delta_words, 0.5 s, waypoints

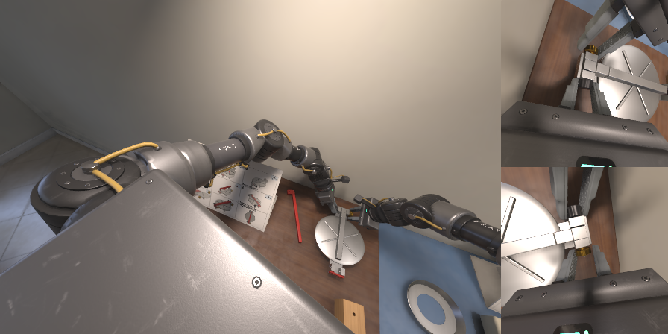R 444 698 290, -13 93 35, 39 -28 88, 30. L 374 699 322, 50 77 -40, -40 -21 -89, 25. Base. Camera 749, 0 78 62, 100 0 0

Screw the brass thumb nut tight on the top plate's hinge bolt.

R down 5 near 2 tipaway 16 cw 1 tipright 7 close 28 L up 1 near 2 tipaway 0 close 25 B500500501
